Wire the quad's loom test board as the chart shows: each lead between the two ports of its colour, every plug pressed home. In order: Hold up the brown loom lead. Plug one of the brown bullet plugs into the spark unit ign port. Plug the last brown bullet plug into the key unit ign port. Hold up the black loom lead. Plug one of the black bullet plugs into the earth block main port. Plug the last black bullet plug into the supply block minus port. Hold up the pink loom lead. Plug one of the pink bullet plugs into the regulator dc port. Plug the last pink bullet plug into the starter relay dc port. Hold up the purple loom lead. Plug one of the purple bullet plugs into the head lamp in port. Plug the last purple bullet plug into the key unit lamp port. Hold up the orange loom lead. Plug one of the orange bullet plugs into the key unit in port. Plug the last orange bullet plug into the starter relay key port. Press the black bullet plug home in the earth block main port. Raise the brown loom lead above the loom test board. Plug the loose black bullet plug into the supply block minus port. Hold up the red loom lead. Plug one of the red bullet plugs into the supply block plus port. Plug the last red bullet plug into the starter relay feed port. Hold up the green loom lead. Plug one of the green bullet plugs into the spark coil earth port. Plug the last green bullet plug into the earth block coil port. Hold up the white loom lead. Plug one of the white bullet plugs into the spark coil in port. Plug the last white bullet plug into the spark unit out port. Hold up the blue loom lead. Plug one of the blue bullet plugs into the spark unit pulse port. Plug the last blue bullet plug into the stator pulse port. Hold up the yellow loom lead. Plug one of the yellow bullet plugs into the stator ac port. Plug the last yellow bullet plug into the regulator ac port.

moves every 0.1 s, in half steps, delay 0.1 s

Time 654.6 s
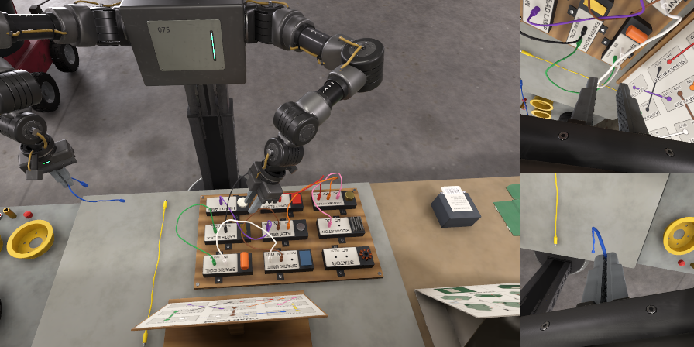C552 R368672378500600500412500452003e327586421 L486692373461591483541500409024e561612421

R556480543 L383500576502472498500
R569492552 L383500574502470500500e413494454
R571496553 L385502573500470500500e391484452
R571496553 L383502576500470500500e371478454
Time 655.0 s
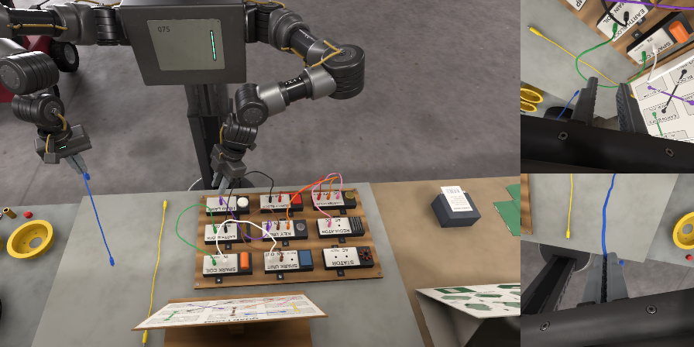C552 R381670388500600499412499452003e332583420 L462692389467591476559500419024e543610411

R572496555 L383504574500472500500
R572496555 L390526569500474500500
R572496555 L402554564498478502500
R573496553502500500500e553482483 L428592549500486502500
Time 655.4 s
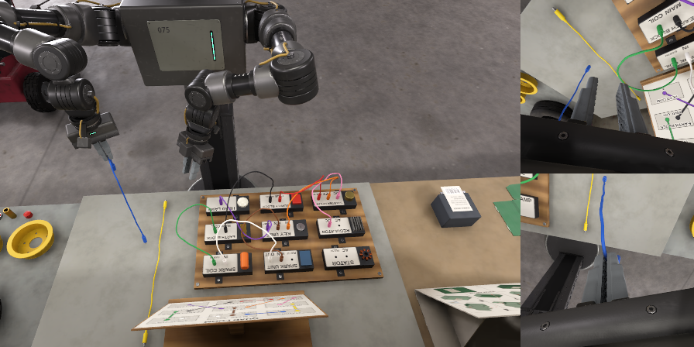C552 R395669399500600499412500452003e340581417 L439698403472591469573500431024e512611405

R573498551e559480484 L451618533500494502540
R569510546 L470634521500498500540e450612501
R560530540 L476638518500500500540e465614507
R537552527 L477628516500500500536
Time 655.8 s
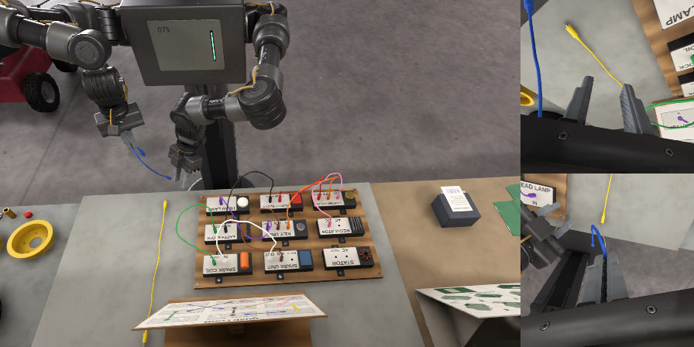C552 R409671409499600500412500452003e352579413 L431723409472591469575500433048e499633404

R511560511 L477614514
R498546502 L483590512
R498518500 L490558505
R500492502 L498528502e497520506
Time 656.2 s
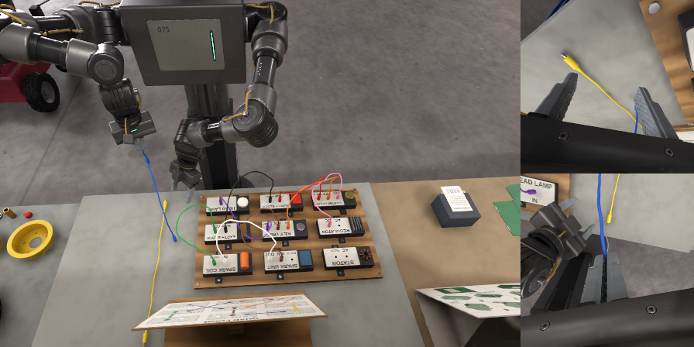C552 R411680410500600500412500452003e355585409 L426742411472591469575500433070e496649408

R502476502 L502510502e498502500
R502474502
R500480500
R500484498
